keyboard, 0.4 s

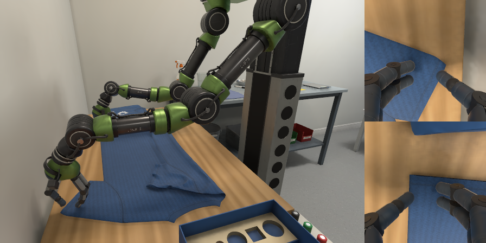R -417 445 1027, 1 100 1, 84 -1 54, 31, tips 0 -25 145, 12 23 146, -12 23 147. L -337 445 505, 1 100 0, -99 1 -11, 31, tips 0 25 145, 12 -23 146, -12 -24 146. Base. Camera 1284, 0 35 94, 100 0 0

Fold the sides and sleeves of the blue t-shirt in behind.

R> f3 L> f3
